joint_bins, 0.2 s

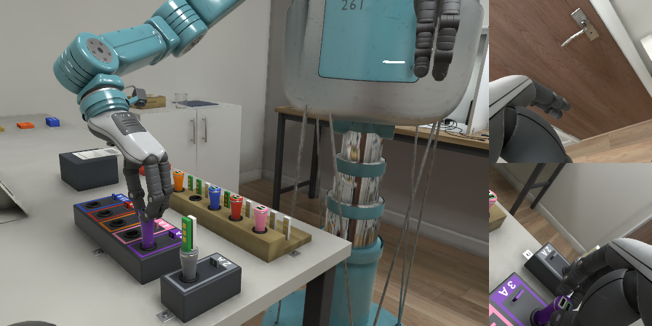R joints 50 28 -43 49 87 -65 -75, 553 -237 100, 1 4 -100, 33 94 4, 13, tips 15 33 124, 24 62 125, 5 61 125. L joints 72 31 -72 121 38 -98 77, 463 92 310, 0 0 -100, -100 0 0, 96, tips 15 12 123, 21 -106 124, 4 -106 125. Torso joints 361. Base. Camera 947 70 313, -89 -36 -28, -39 92 4

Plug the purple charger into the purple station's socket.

128 124 129 117 129 130 120 0 128 128 128 128 128 128 128 128 128 128 128 128 128 128 128 128 255 128 128 128 128 128 128 128 128 128 128 128 128 128
